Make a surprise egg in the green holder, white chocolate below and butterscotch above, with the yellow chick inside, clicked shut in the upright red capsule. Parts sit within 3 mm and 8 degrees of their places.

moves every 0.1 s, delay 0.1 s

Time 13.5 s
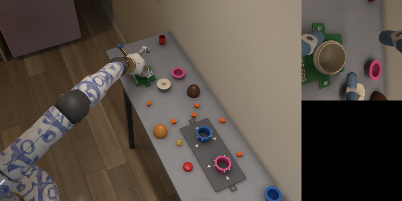C554 R495773499537564568592462486083t500450647i543525646m457525647e446699388

R504491486500501499500t500508500i493496500m507496500
R507490477501502499500t500512500i489494500m510494500
R508494471501503500500t500512500i490494500m510494500
R509497465500503500500t500512500i490494500m510494500
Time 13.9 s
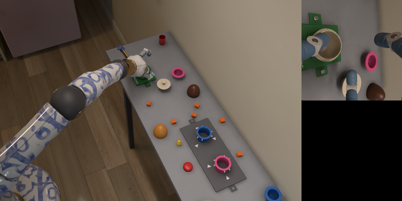C554 R498770493538563568591462484066t500459647i535520646m464521647e445692387

R512497456500504500500t500513500i490494500m511494500
R516495449502504499500t500512500i490494500m511494500
R515496447502503499500t500506500i495497500m506497500
R515497447501503499500t500504500i496498500m505497500
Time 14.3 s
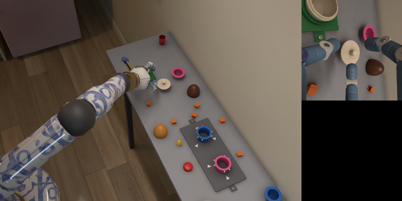C554 R503769474543562566590461479037t500475647i524514647m476514647e454685371

R516497446501503499500t500503499i497499499m503498499
R516499446501503499500t500509497i490495496m510494496
R517500446501504500500t500501500i499499500m501499500
R516500447501504500500t500498501i501500501
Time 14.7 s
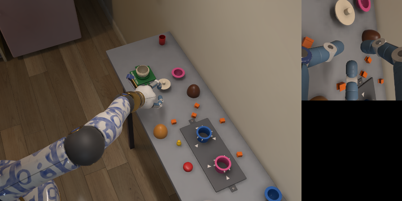C554 R508768454546560565588460475027t500479646i519511645m481511646e462683349

R516501448501503499500
R515502448501503499500i501501501
R515504450501503499500
R514505451501504499500e500509455
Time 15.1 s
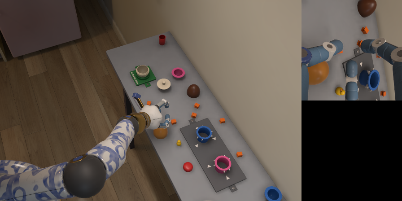C554 R516769429550559563586460469029t500477647i520512646m480511646e464683330

R514507452501504499500e499512456
R514509455501504499500e498514461
R513513459501503499500e498517464
R511518464501503499500e499522468
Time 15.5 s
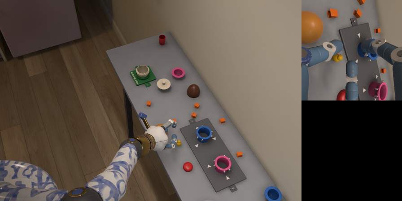C554 R521772409555557561584459464030t500477647i520512647m480511646e463688311

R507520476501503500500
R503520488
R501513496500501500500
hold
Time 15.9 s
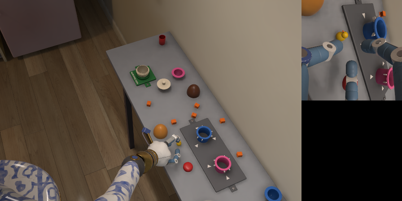C554 R524780400557556560582459461030t500477647i520512647m480511646e463697302

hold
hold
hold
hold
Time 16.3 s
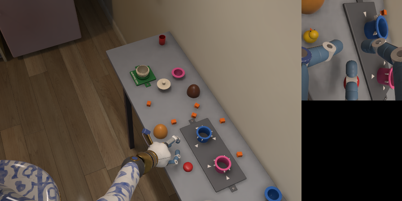C554 R524780400557556560582459461030t500477647i520512647m480511646e464698302

hold
R492497498500502500500
R483496496499504501500
R470496494498506502500
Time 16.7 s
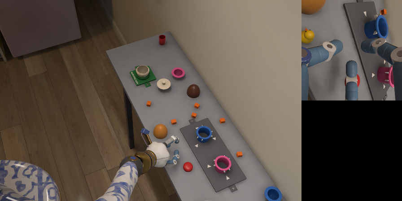C554 R522780400558556559581459459030t500477647i520512647m480511646e463697301

R463499493498508502500
R468503493498507502500
R478507495498505502500e501502503
R489506498499503501500
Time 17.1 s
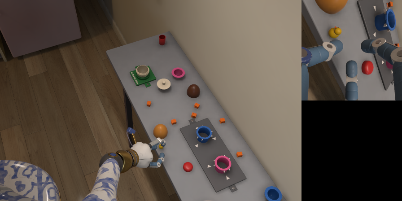C554 R509780397562559552578460452030t500477647i520512647m480511646e462692302

hold
hold
hold
R503500505
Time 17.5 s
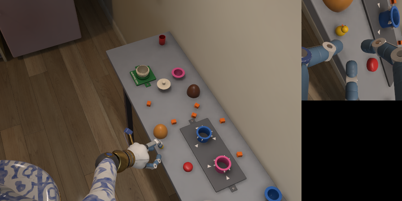C554 R507781396562560550578460451030t500477647i520512647m480511646e462693302

R506501511
R508502516
R508503518
R508503518
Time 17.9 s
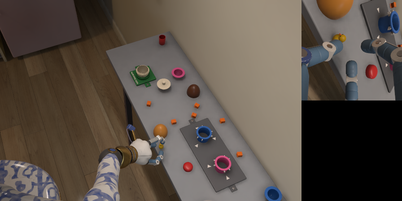C554 R510782401562560550578460451030t500477647i520512647m480511646e464694305

R508504517
R505507511
R502510505
R501509501
